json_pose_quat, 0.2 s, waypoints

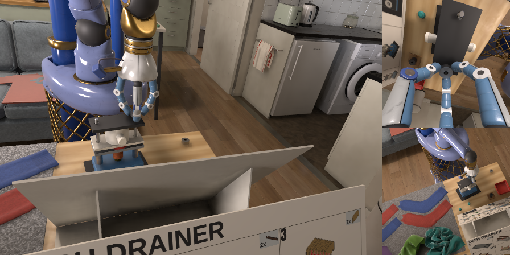R 489 -83 972, -1 0 -100, -86 50 1, 24, tips 0 -21 147, 18 9 147, -16 9 146. Base. Camera 980 -381 1285, -60 61 -52, 65 75 12
{"arm": {"position": [0.489, -0.083, 0.972], "rotation": [0.005, 0.497, -0.867, -0.001], "gripper": 0.024, "thumb": [0.000, -0.021, 0.147], "index": [0.018, 0.009, 0.147], "middle": [-0.016, 0.009, 0.146]}, "base": [0.000, 0.000, 0.000]}

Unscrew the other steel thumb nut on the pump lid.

{"arm": {"position": [0.488, -0.084, 0.977], "rotation": [0.004, 0.252, -0.968, 0.002], "gripper": 0.030, "thumb": [0.000, -0.025, 0.147], "index": [0.022, 0.012, 0.147], "middle": [-0.020, 0.011, 0.146]}}
